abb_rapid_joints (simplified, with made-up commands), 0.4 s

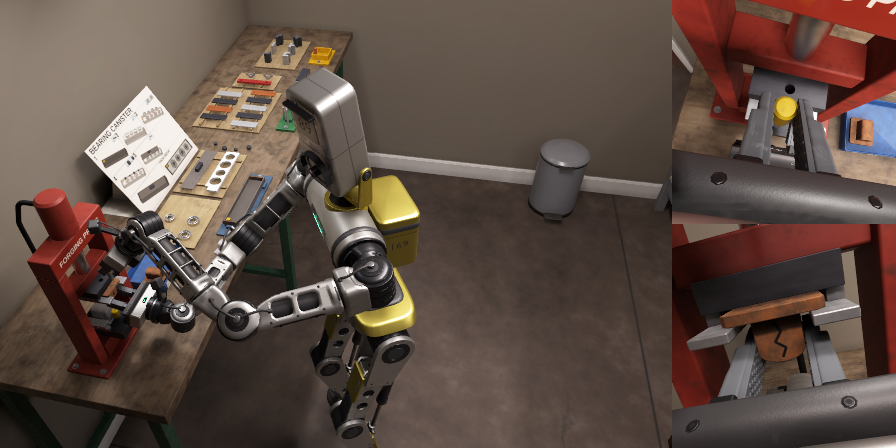R joints 49 0 -61 58 -63 -79 -85, 656 -103 184, 84 -49 23, -50 -86 0, 30. L joints 83 1 -55 68 49 -79 -154, 620 -69 304, 59 -34 -73, -50 -87 0, 17. Torso joints 460. Base. Camera 350 1009 1288, -20 -71 -67, -95 30 -3
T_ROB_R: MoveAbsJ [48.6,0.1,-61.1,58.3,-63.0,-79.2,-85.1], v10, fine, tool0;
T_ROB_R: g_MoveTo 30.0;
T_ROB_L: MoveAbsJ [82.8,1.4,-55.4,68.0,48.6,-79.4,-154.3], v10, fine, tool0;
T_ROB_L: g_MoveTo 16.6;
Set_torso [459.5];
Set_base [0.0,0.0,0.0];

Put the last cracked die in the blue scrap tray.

T_ROB_R: MoveAbsJ [41.9,0.2,-64.1,74.7,-63.1,-90.3,-94.6], v300, fine, tool0;
T_ROB_R: g_MoveTo 1.1;
T_ROB_L: MoveAbsJ [82.8,1.4,-55.4,68.2,48.5,-79.5,-154.2], v10, fine, tool0;
T_ROB_L: g_MoveTo 0.0;
Set_base [-0.1,0.0,0.0];
